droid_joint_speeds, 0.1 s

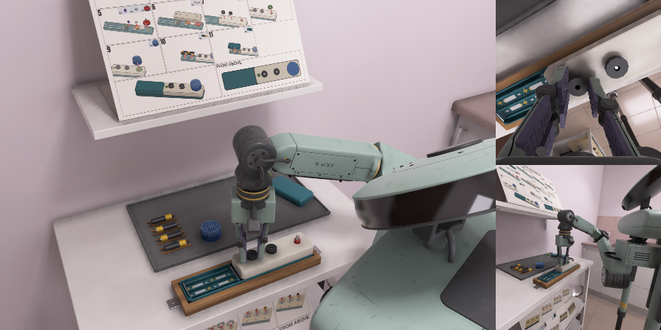R joints 84 113 -52 126 -48 104 -78, 504 -52 933, 0 0 -100, -73 -68 1, 22. Torso joints 495. Base. Camera 38 475 1611, 56 -62 -55, -73 -68 1

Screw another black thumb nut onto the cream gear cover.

[0.02, 0.02, -0.02, 0.04, -0.01, -0.05, 2.11, 0.90, 0.013, 0.000, 0.000, 0.00]
